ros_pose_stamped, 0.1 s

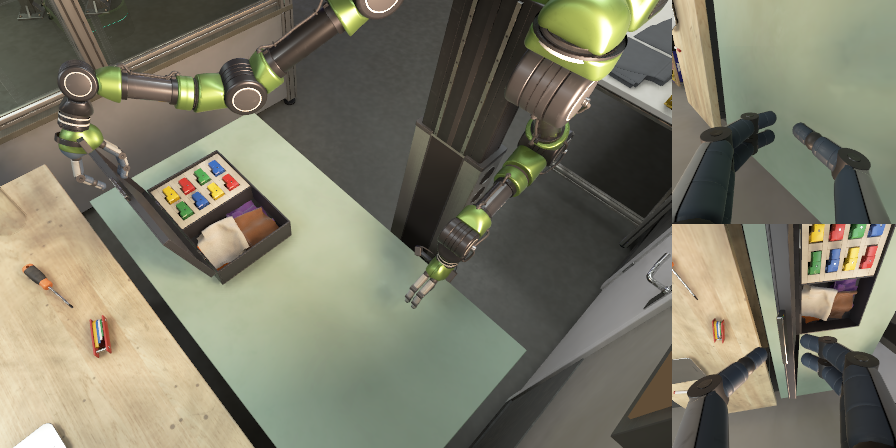R 720 -427 1244, -9 26 -96, -100 0 9, 37, tips 0 -27 146, 12 26 147, -12 26 147. L 285 225 977, 67 0 -74, -74 0 -67, 18, tips 0 18 146, 12 -17 147, -12 -17 146. Base. Camera 801 423 2084, -39 -39 -83, -74 68 3
right_pose: {position: {x: 0.7202, y: -0.4272, z: 1.2441}, orientation: {x: -0.697, y: 0.703, z: 0.125, w: 0.059}}
right_gripper: {position: 0.0365}
right_thumb: {thumb_x: 0.0000, thumb_y: -0.0274, thumb_z: 0.1458}
right_index: {index_x: 0.0115, index_y: 0.0262, index_z: 0.1471}
right_middle: {middle_x: -0.0115, middle_y: 0.0262, middle_z: 0.1470}
left_pose: {position: {x: 0.2849, y: 0.2248, z: 0.9770}, orientation: {x: -0.659, y: 0.660, z: -0.256, w: 0.254}}
left_gripper: {position: 0.0180}
left_thumb: {thumb_x: 0.0000, thumb_y: 0.0183, thumb_z: 0.1456}
left_index: {index_x: 0.0115, index_y: -0.0167, index_z: 0.1466}
left_middle: {middle_x: -0.0115, middle_y: -0.0170, middle_z: 0.1464}
base: {forward: 0.0000, left: 0.0000, turn_left: 0.000}

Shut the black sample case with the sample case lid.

right_pose: {position: {x: 0.7198, y: -0.4256, z: 1.2378}, orientation: {x: -0.698, y: 0.703, z: 0.125, w: 0.059}}
right_gripper: {position: 0.0325}
right_thumb: {thumb_x: 0.0000, thumb_y: -0.0244, thumb_z: 0.1448}
right_index: {index_x: 0.0115, index_y: 0.0232, index_z: 0.1461}
right_middle: {middle_x: -0.0115, middle_y: 0.0232, middle_z: 0.1460}
left_pose: {position: {x: 0.2853, y: 0.2248, z: 0.9769}, orientation: {x: -0.659, y: 0.660, z: -0.256, w: 0.254}}
left_gripper: {position: 0.0184}
left_thumb: {thumb_x: 0.0000, thumb_y: 0.0189, thumb_z: 0.1457}
left_index: {index_x: 0.0115, index_y: -0.0165, index_z: 0.1461}
left_middle: {middle_x: -0.0115, middle_y: -0.0171, middle_z: 0.1464}
base: {forward: 0.0001, left: 0.0000, turn_left: 0.000}
